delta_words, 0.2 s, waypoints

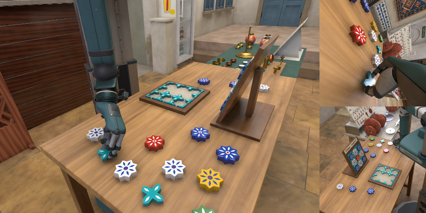R -164 377 416, -35 89 -28, 59 -2 -80, 15, tips 15 25 124, 16 67 125, 6 44 68. Base. Camera 392, -2 49 87, 100 4 0

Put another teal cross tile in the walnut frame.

R right 1 away 1 tipnear 3 ccw 5 tipleft 4 close 14t500504500i500496499m500500500 B500500501
